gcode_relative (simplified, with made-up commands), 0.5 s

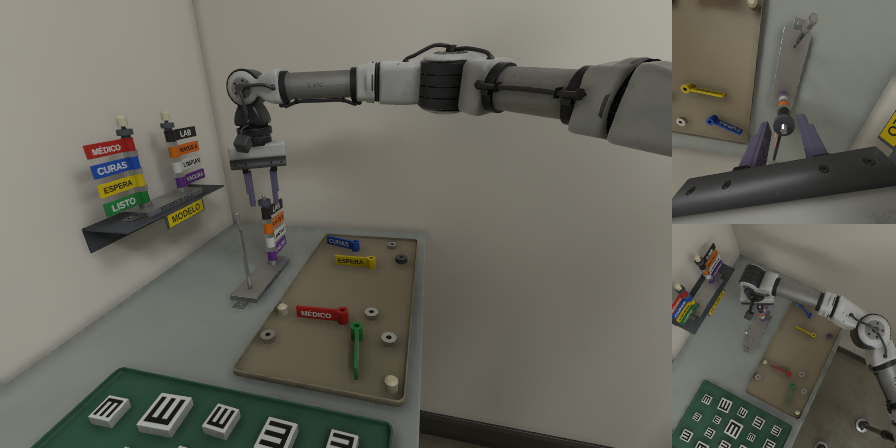R 887 170 169, 1 0 -100, 48 88 0, 38. Camera 256 467 381, 73 -57 -38, -63 -78 -5

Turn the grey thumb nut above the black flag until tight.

G91 G1 X-0.4 Y0.0 Z-0.7 A0.1 B0.2 C31.2 S0.0
